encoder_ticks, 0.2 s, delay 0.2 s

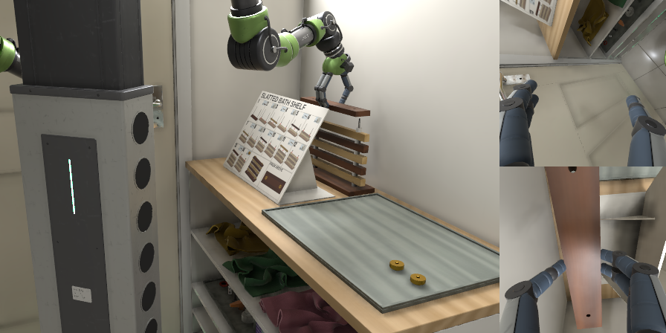R joints 18 13 92 -19 -72 -150, 561 -414 259, -3 2 -100, -67 74 4, 45, tips 0 -31 144, 12 31 146, -12 31 147. L joints -10 -48 111 0 -53 0, 237 193 118, 75 -13 -64, -63 11 -77, 126, tips 0 75 145, 12 -74 147, -12 -74 147. Torso joints 843. Base. Camera -929 -583 475, 92 27 -28, 29 -96 2
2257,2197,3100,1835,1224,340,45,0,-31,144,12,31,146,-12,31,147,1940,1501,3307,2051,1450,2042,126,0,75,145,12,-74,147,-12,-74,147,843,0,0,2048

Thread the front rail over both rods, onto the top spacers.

2271,2230,3031,1838,1257,337,31,0,-2,134,12,5,138,-12,5,138,1941,1501,3307,2051,1450,2041,126,0,75,145,12,-74,147,-12,-74,147,844,0,0,2048
